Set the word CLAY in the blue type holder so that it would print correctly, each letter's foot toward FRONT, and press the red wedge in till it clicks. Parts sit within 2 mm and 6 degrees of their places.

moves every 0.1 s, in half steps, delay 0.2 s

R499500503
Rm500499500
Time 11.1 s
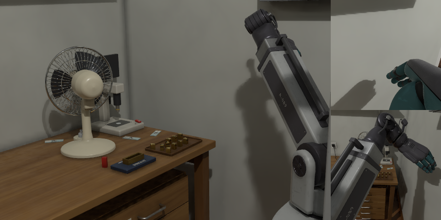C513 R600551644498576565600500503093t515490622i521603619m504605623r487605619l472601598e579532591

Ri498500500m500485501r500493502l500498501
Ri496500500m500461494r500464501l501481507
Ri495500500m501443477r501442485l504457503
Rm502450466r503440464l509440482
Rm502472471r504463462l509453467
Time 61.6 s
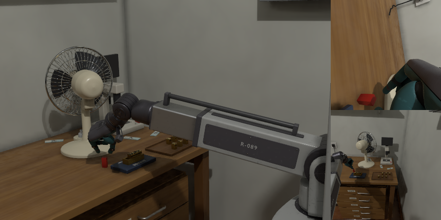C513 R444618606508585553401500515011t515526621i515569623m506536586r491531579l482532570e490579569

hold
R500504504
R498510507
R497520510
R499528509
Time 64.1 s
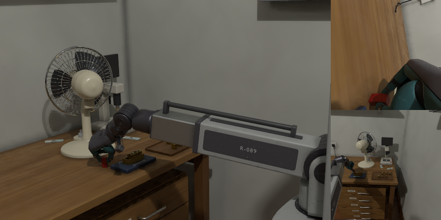C513 R443626607508585553401500515000t515534621i516562622m506534580r492530572l482531564e490585571

R501492502
R501484502
R501472502
R501466502
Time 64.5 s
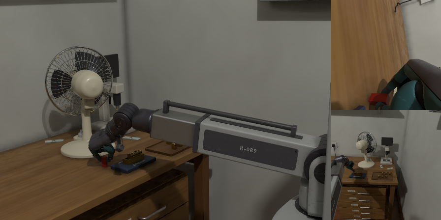C513 R443625607508585553401500515000t515534622i516563622m507534578r492530571l482531563e490584571

R499468503
R499480503
hold
R501498502
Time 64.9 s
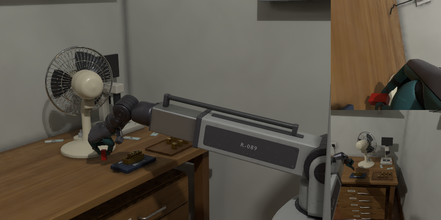C513 R443619607508585553401500515000t515534622i516563622m507534578r492530571l482531563e490579571

hold
hold
R503490501500502500500
R506482500501506502500
R514476499501512504500
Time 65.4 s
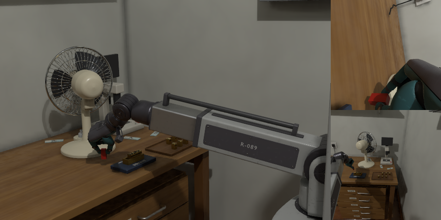C513 R443618607508585553401500515000t515534622i516563622m507534578r492530571l482531563e490578571

R525478497503520507500
R535480495505528507500
R542486492505534507500
R544492492503538503500
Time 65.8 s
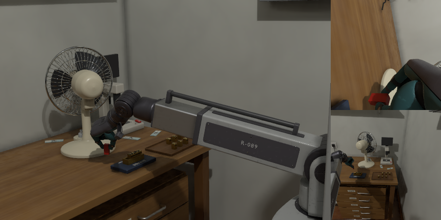C513 R448613606511584553404495528000t515534622i516563622m507534578r492530571l482531563e493576566

R545496493501538502500
R540500493499536498500
R534506493499530496500
R525510497497524493500
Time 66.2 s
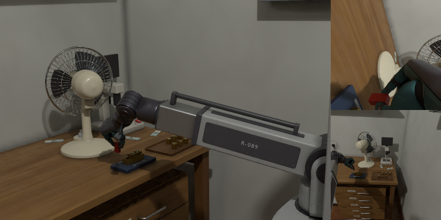C513 R458612604523584549415493552000t515534622i516563622m507534578r492530571l482531563e495576560

R519512499496518491500
R511512500497512493500
R506512500
R503508501497502499500
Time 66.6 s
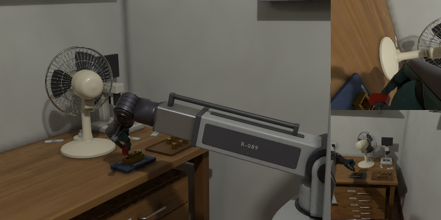C513 R462614603533583544423497563000t515534622i516563622m507534578r492530571l482531563e492577559

hold
hold
R502504506
R505508507
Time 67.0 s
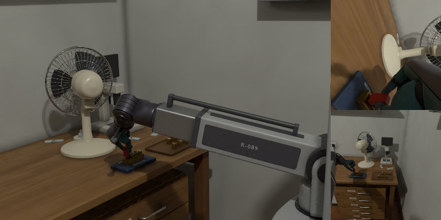C513 R463615603534584543423498564000t515534622i516563622m507534578r492530571l482531563e492577559

R504510505
R501508504
R501508504
R501508504
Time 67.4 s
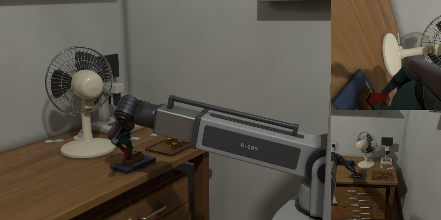C513 R463617604534584543423498564000t515534622i516563622m507534578r492530571l482531563e493579560

R501508502
R499508503
hold
R501502502
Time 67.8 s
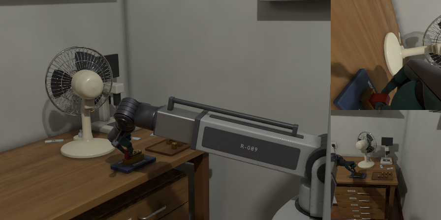C513 R463619604534584543423498564000t515534622i516563622m507534578r492530571l482531563e493580560

hold
hold
Rt502508497i501492498
Rt503518493i503482495
Rt504529486i505471489m500499498r500500497l501500499
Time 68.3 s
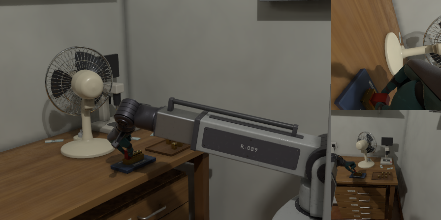C513 R463619604534584543423498564000t515534622i516563622m507534578r492530571l482531563e493580560

Rt504532483i506467486m500499496r500499496l501500497
Rm500499496r500499496l501500497
R501504502t504532483m500499496r500499496l501500497
R501510502m500499496r500500496l501500498
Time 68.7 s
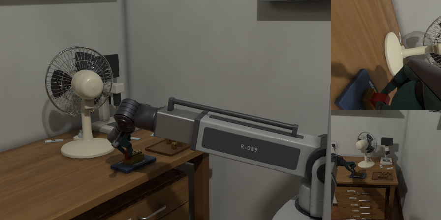C513 R463619604534584543423498564000t516536622i516561622m507533575r492529568l483531561e493580560

R501512502l501500498
R501512502
R501514502
R501516504
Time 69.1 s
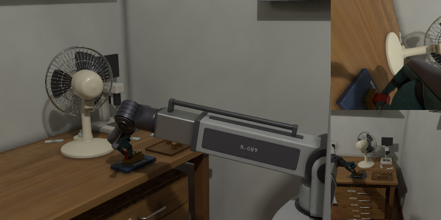C513 R463620604534584543423498564000t515537621i516561622m507532571r492529565l483530557e493581560

hold
R501514504t508530484i507466485m500501499r500500498
hold
hold
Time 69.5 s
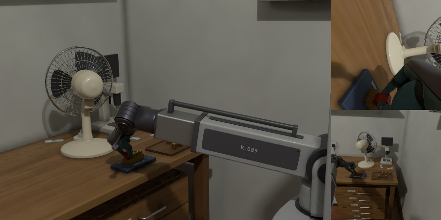C513 R463621604534584544423497564000t513537621i516562622m507532571r492529564l483530557e493582559

R501506504
R501500504
R501498504
R501496504
hold
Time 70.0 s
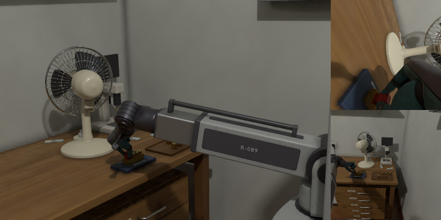C513 R463620604534584543423498564000t515536621i516561622m507533570r493529564l483530557e493581560

hold
R501500502t504525488i504475490
R501502502t501509497i501491498r500500499
Rt500499500i499500500r499500500l499500500
Ri498500500r499500500l499500500
Rt500499500i499500500r501500500l501500500
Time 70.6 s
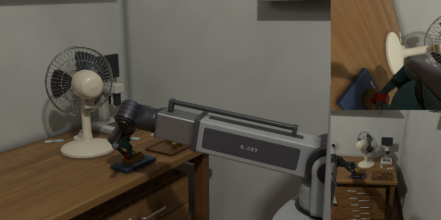C513 R463620604534584543423498564000t515535622i516562622m507533570r492528564l483530557e493581560

Ri499501500r501500500l501500500
R501502502t500498499i499503500
Rt500493499i499506500m500500504r499500503l500500504
Rt500493500m500501506r499499505l500501508
Rt500496500i500502500m499502511r499501508l500500506
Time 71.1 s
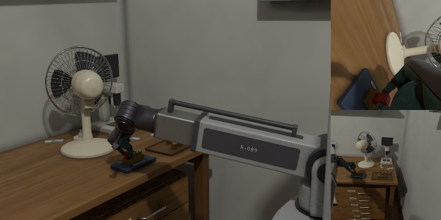C513 R463621604534584543423498564003t515531621i515566623m507533571r493528565l483530557e493581560

Rt500499501i500499500m499502507l500501509
Rt500499500i500501500m499503505r499501504l500501506
R499492503t500495500i500504500m500501503r500501503l500501505
R501480502t500492500i500508500m500501503r500501503
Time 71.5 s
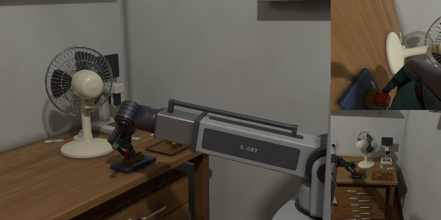C513 R463621604534584543423498564010t515527622i515568623m506535581r492529574l482531567e493581560

R501462502501500502500t500490500i500510500l500501502
R504444499504500505500t500492500i500508500m500501502r499501502l500501502
R512430487507500512500m500500502l500501502
R522424474511500517500
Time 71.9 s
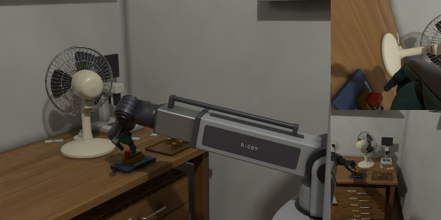C513 R464613604533584544423496564025t515517622i515578623m506536584r492531577l482532569e494576559

R528426468512500519500m500500501
R527434470512500519500m500500501
R523448476510500515500
R516460481509500512500
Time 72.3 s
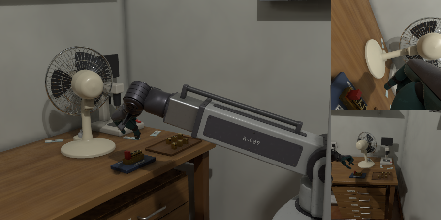C513 R468598598521584550425481563028t515515622i515580623m506536586r491531578l482532570e503567551

R512474487505502509500
R509484495
R504492499501500502500
hold
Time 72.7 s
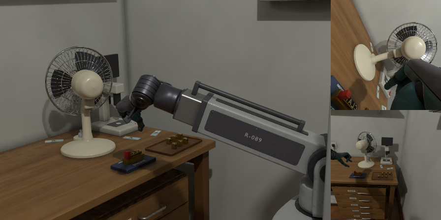C513 R471591594516583554427473563028t515515622i515580623m506536586r491531578l482532570e508564547

hold
hold
hold
hold
